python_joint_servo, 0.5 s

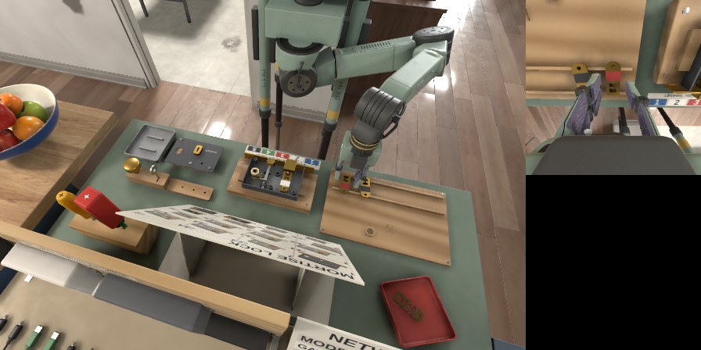R joints -108 102 71 132 68 96 152, 484 208 53, 0 0 -100, 0 -100 0, 40. Torso joints 604. Base. Camera 931 109 687, -51 -17 -84, -28 96 -2
arm.servo_j([-1.880, 1.778, 1.231, 2.303, 1.192, 1.674, 2.660])
arm.gripper.move(0.040)
torso.move(0.604)
base.move(0.000, 0.000, 0.000)

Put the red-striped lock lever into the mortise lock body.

arm.servo_j([-1.871, 1.761, 1.277, 2.317, 1.232, 1.657, 2.651])
arm.gripper.move(0.033)
